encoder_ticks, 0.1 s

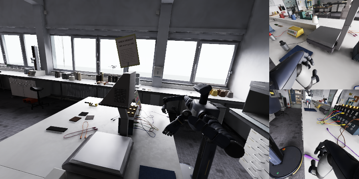R joints 109 99 -121 107 -50 74 131, 312 -376 41, -40 26 -88, 54 84 0, 10, tips 17 29 106, 18 65 108, 6 43 74, -10 40 66, -22 40 59. L joints 93 88 -71 130 -109 84 -78, 460 362 221, 31 -37 -88, -64 -76 10, 7, tips 17 -32 107, 18 -63 108, 6 -44 74, -10 -40 66, -22 -39 59. Torso joints 720. Base. Camera 641 1182 761, 11 -96 -25, -99 -13 7
3285,3174,667,3269,1478,2894,3537,10,17,29,106,18,65,108,6,43,74,-10,40,66,-22,40,59,3111,3052,1245,3529,811,3008,1155,7,17,-32,107,18,-63,108,6,-44,74,-10,-40,66,-22,-39,59,720,0,0,2048

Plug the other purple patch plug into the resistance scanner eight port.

3263,3172,649,3300,1463,2840,3542,11,17,28,106,17,65,108,6,44,75,-10,40,66,-21,40,59,3111,3052,1245,3529,811,3008,1155,7,17,-31,107,18,-63,108,6,-44,75,-10,-40,67,-21,-39,59,720,0,0,2048
